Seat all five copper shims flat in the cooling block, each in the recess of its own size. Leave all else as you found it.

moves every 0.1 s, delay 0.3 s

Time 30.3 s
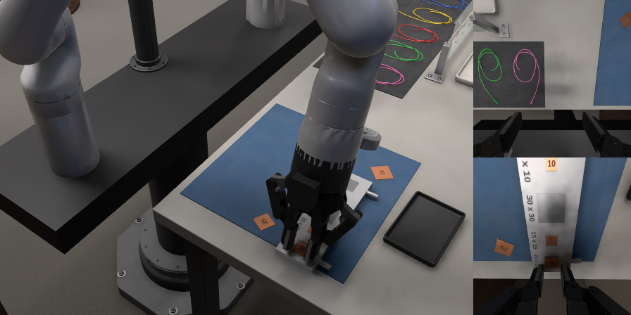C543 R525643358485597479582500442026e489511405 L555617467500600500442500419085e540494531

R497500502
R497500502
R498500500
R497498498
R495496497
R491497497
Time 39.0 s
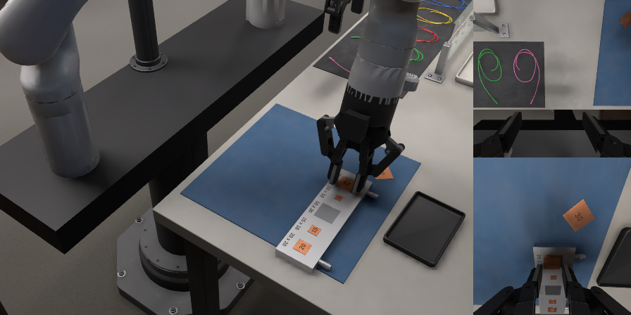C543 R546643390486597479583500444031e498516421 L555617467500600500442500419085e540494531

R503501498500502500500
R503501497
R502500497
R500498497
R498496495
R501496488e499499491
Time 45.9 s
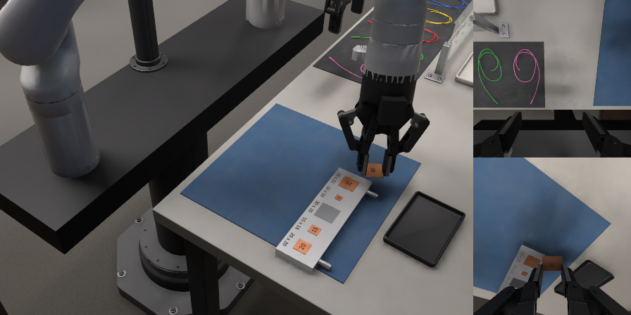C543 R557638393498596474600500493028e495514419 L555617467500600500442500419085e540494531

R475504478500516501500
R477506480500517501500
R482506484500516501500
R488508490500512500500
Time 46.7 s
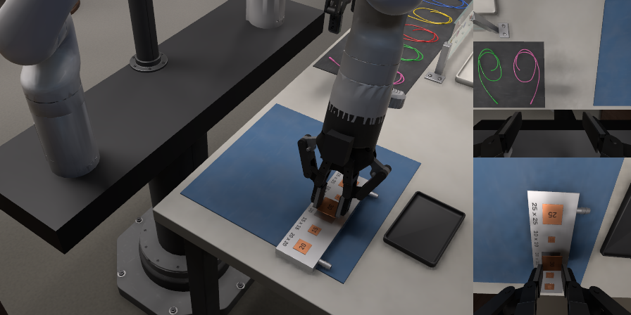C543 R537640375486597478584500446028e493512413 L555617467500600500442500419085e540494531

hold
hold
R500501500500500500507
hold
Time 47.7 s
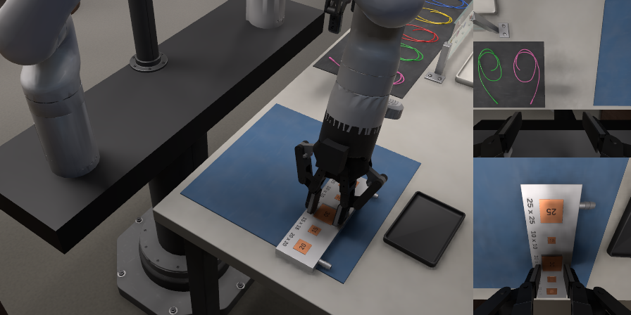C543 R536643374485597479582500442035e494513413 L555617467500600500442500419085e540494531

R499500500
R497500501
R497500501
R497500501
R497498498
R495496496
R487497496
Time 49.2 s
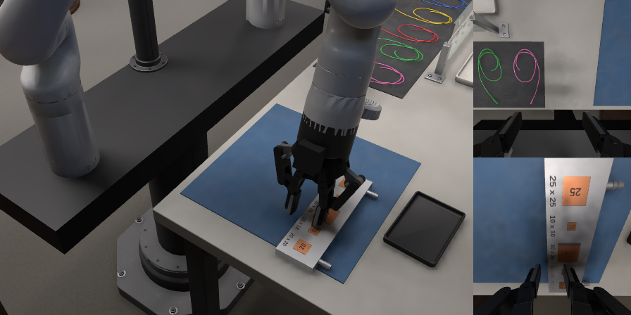C543 R529643374485597479582500442035e490510413 L555617467500600500442500419085e540494531

R503500499
R506496496
R510492494
R514492499
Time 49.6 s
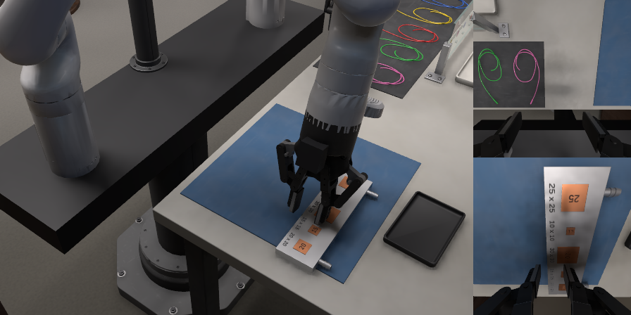C543 R530643375485596478582500442035e491510414 L555617467500600500442500419085e540494531

R517495507
R512497508
hold
hold
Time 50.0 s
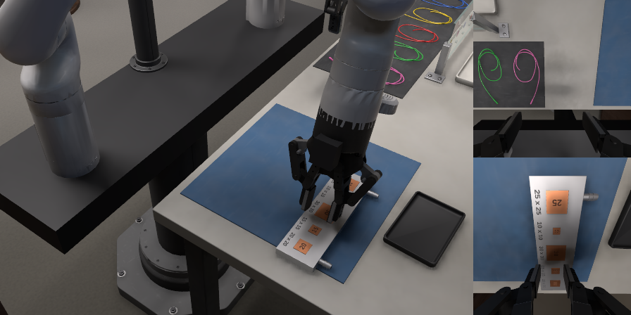C543 R535640374485597479582500442035e491511413 L555617467500600500442500419085e540494531

hold
R501491502500500500540
R503480503500500500540
R505470505500500499540
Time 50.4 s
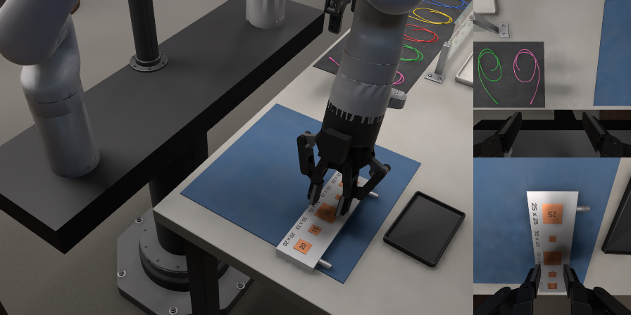C543 R537640375485597479582500442035e493512414 L555617467500600500442500419085e540494531

R504467506500500500540
R504468507500500500540
R504473505500500500540
R502483502500500501534
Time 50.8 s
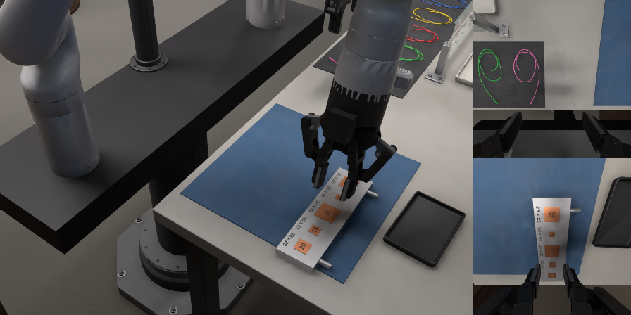C543 R538630377485597479582500442036e489509415 L555617467500600500442500419085e540494531

R501491501
hold
hold
hold
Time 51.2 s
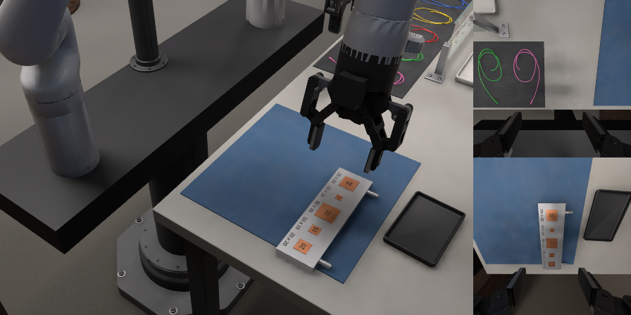C543 R539620379485597479582500443076e485506417 L555617467500600500442500419085e540494531

hold
hold
hold
hold
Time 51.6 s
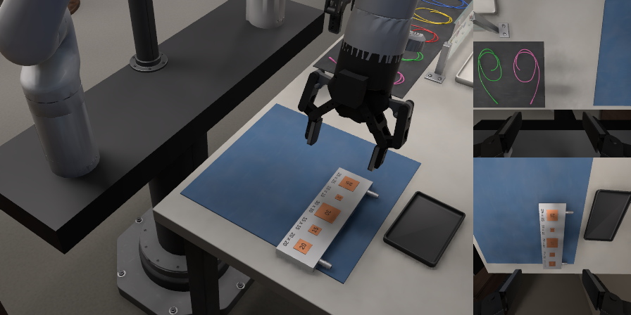C543 R539620379485597479582500443085e485506417 L555617467500600500442500419085e540494531

hold
hold
hold
hold
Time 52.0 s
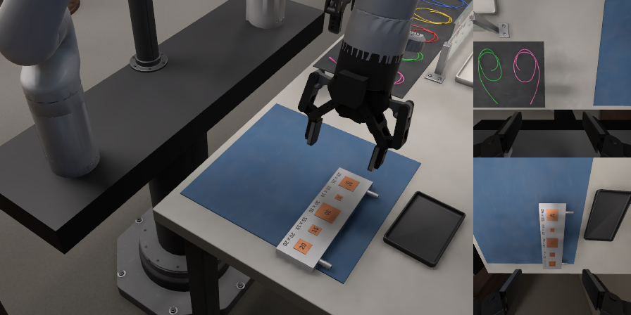C543 R539620379485597479582500443085e485506417 L555617467500600500442500419085e540494531

done
